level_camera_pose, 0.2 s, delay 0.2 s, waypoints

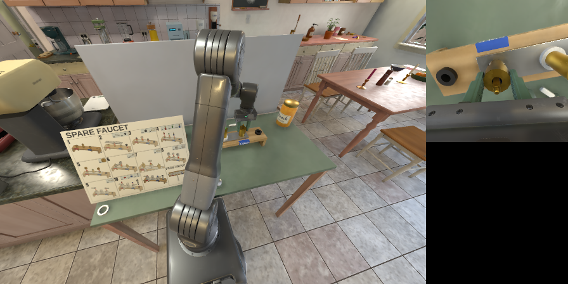R 170 533 624, 0 100 0, -99 0 -12, 41. Base. Head -14 46. Camera 662, 0 72 70, 100 0 0
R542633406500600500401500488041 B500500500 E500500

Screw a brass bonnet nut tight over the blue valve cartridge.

R542633406500600500407500536031 E497500
